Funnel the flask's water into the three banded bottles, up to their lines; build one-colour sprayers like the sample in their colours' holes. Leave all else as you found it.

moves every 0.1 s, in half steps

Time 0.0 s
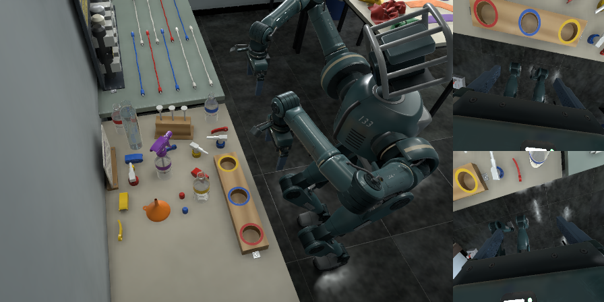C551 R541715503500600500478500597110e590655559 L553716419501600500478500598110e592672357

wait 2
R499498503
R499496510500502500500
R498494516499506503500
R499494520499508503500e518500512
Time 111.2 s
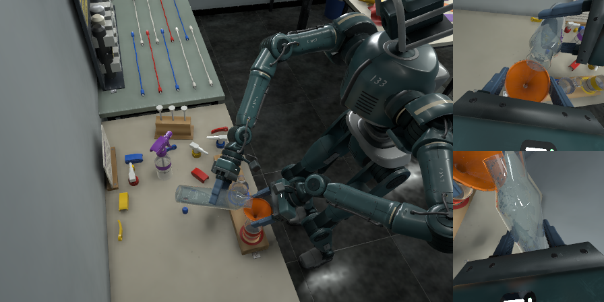C551 R508725376470552420469416456055e551659480 L534728372426567498499501600079e631666331

hold
hold
hold
hold
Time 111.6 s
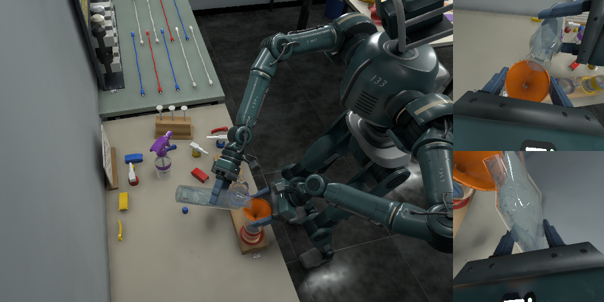C551 R508725376470552420469416456055e551659480 L534728372426567498499501600079e631666331

hold
hold
hold
hold
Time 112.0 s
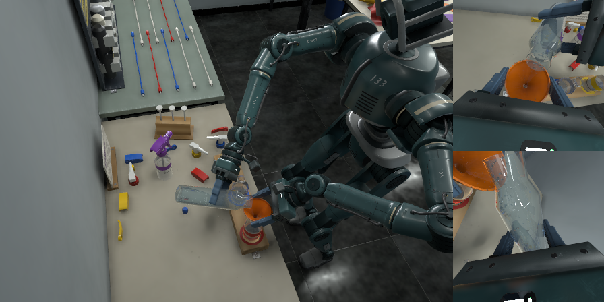C551 R508725376470552420469416456055e551659480 L534728372426567498499501600079e631666331

hold
hold
hold
hold
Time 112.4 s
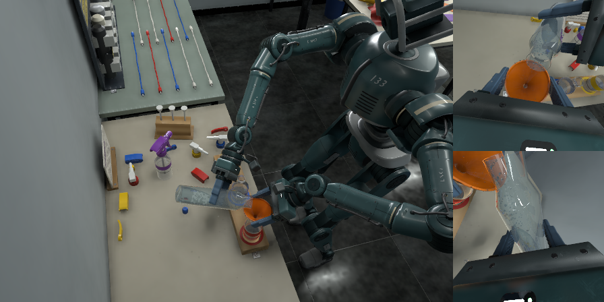C551 R508725376470552420469416456055e551659480 L534728372426567498499501600079e631666331

hold
hold
hold
hold
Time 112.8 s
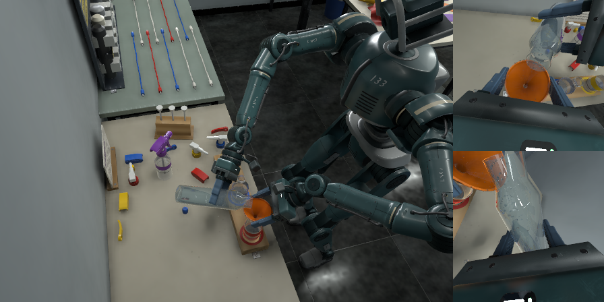C551 R508725376470552420469416456055e551659480 L534728372426567498499501600079e631666331

hold
hold
hold
hold
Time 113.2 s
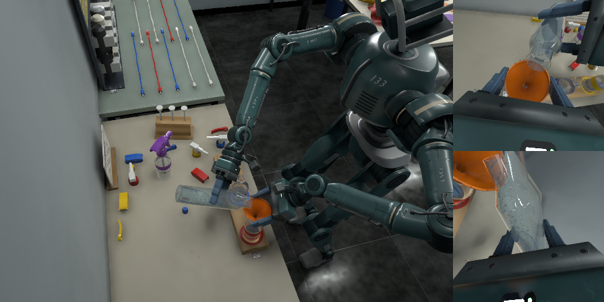C551 R508725376470552420469416456055e551659480 L534728372426567498499501600079e631666331

hold
hold
hold
hold
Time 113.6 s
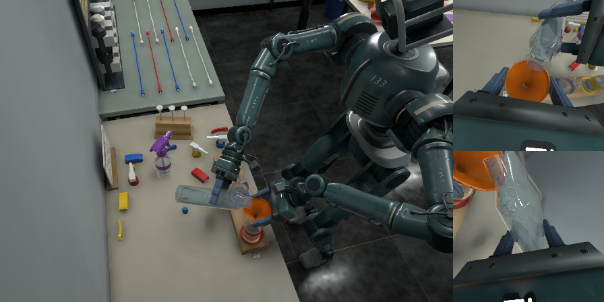C551 R508725376470552420469416456055e551659480 L534728372426567498499501600079e631666331

hold
hold
hold
hold
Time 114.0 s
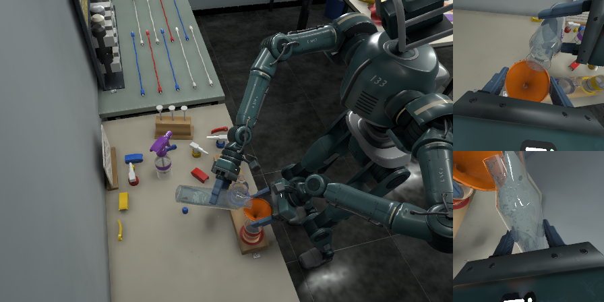C551 R508725376470552420469416456055e551659480 L534728372426567498499501600079e631666331

hold
hold
hold
R500498500501500504500
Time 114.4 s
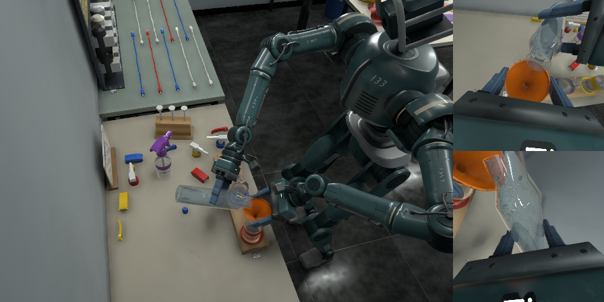C551 R508725376470552420469416456055e551659480 L534728372426567498499501600079e631666331

R500494500503500508500
R500490500503500512500
R498488501503500515500
R498488501504500517500
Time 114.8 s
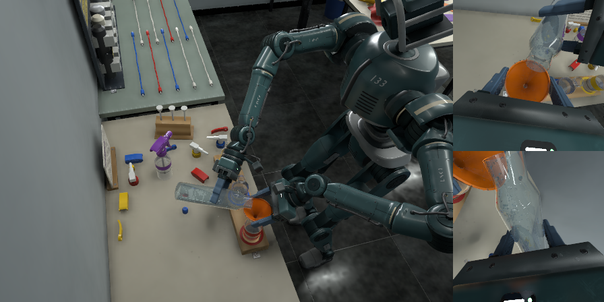C551 R508723376465551421477414454055e551656479 L534728372426567498499501600079e631666331

R500486500504500517500
R502486499504500514500
R502488499503500512500
R500490500502500511500
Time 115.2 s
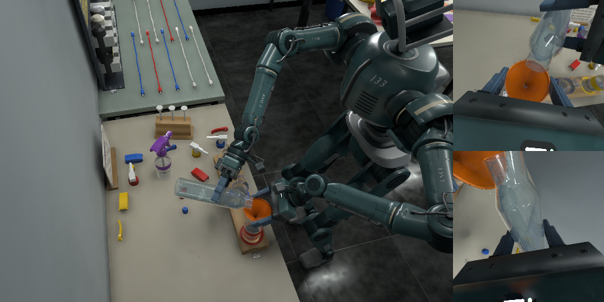C551 R508721376460549423486413452055e553652477 L534728372426567498499501600079e631666331

R502494499503500508500
R500496500
hold
hold
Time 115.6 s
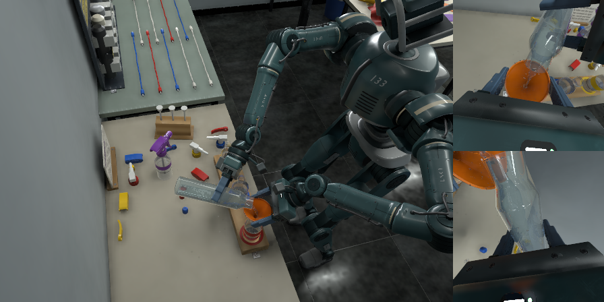C551 R508720376459549423488414451055e554651476 L534728372426567498499501600079e631666331

hold
hold
hold
hold
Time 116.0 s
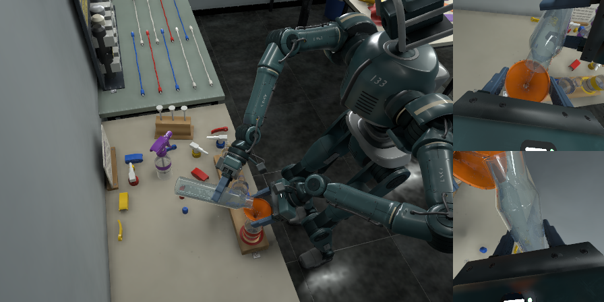C551 R508720376459549423488414451055e554651476 L534728372426567498499501600079e631666331

hold
hold
hold
hold
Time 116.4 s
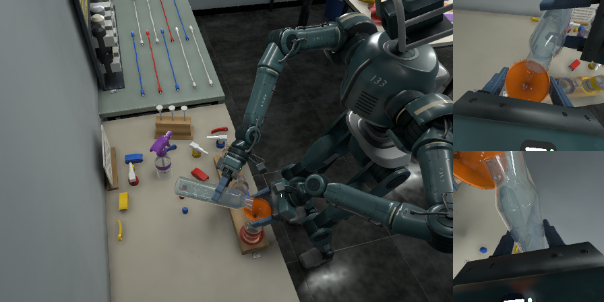C551 R508720376459549423488414451055e554651476 L534728372426567498499501600079e631666331

hold
hold
hold
hold
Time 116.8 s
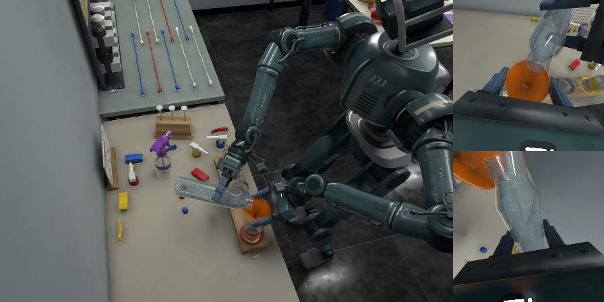C551 R508720376459549423488414451055e554651476 L534728372426567498499501600079e631666331

hold
R500500500e492510506
R500504500498500497500e489514509
R498512501496500486500
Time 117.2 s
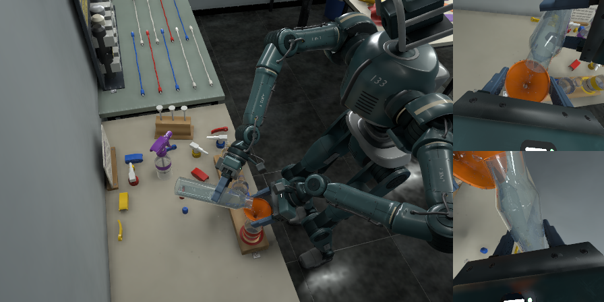C551 R508721376460549423486413452055e553653477 L534728372426567498499501600079e631665331

R500518500494500477500
R501520502493500476500
R501516502494500477500
R500510500496500486500
